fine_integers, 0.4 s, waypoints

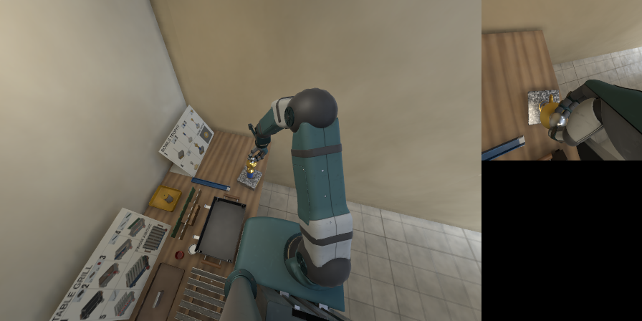R 484 251 276, -32 51 -80, 42 -68 -60, 23, tips 14 27 124, 21 65 125, 4 65 126. Camera 6 190 1026, 51 13 -85, 26 -97 0
48394,25074,27579,-24152,-6858,2291,2326,1350,2695,12414,2102,6507,12534,440,6535,12556

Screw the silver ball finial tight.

48065,24916,27563,-24721,3832,-1222,861,1809,4507,11864,2007,5465,12137,479,5721,12260
